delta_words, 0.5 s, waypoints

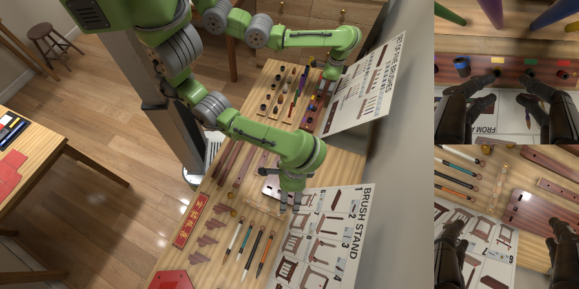R 118 689 209, 0 100 0, 7 0 100, 126, tips 18 -74 147, 18 74 147, -18 74 147, -18 -74 147. L 372 799 687, 1 100 1, 44 -1 90, 34, tips 19 25 146, 18 -25 146, -18 -24 147, -18 24 146. Base. Camera 866, -13 87 48, 99 15 0

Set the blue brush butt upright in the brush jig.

R right 0 tipaway 0i500500500m500500500r500500500 L left 47 near 74 ccw 2 close 1t500500500i500500500m500500500r500500500 B500500500
